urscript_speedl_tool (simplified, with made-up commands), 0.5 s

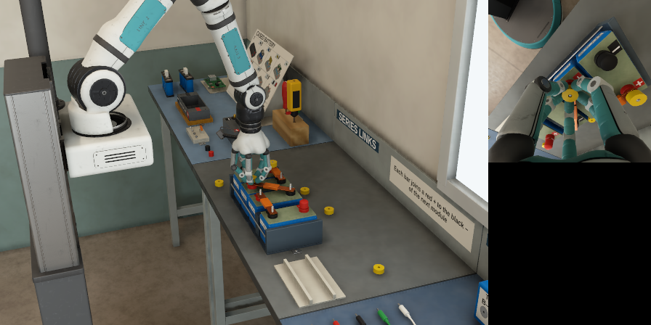R -6 889 1706, -1 100 -1, 99 1 15, 21, tips 0 -18 146, 18 -6 146, 12 15 146, -12 15 146, -17 -5 146. Base. Camera 1858, -1 44 90, 100 3 0

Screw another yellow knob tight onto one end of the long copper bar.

speedl(in_tool([0.000, -0.001, 0.000, 0.00, 0.00, 1.99]), a=5)
rq_move(245)
set_thumb([0.000, 0.000, 0.000])
set_index([0.000, 0.000, 0.000])
set_middle([0.000, 0.000, 0.000])
set_ring([0.000, 0.000, 0.000])
set_little([0.000, 0.000, 0.000])
set_base([0.000, 0.000, 0.000])
